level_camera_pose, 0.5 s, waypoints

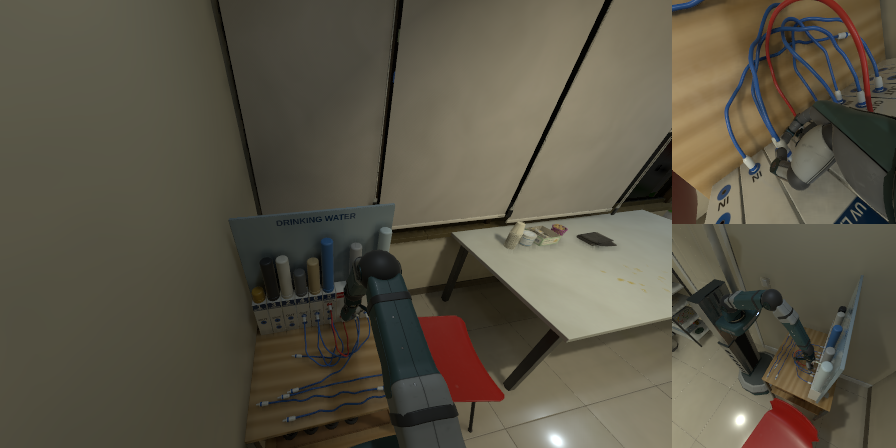R 95 892 636, 51 72 47, -74 64 -18, 2, tips 18 34 106, 20 56 108, 6 46 62. Camera 1775, 0 54 84, 100 0 0
R524723409551572547426564482002t500500500i500500500m500500500

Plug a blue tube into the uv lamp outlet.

R524723409552573544425564483000t501507496i501492495
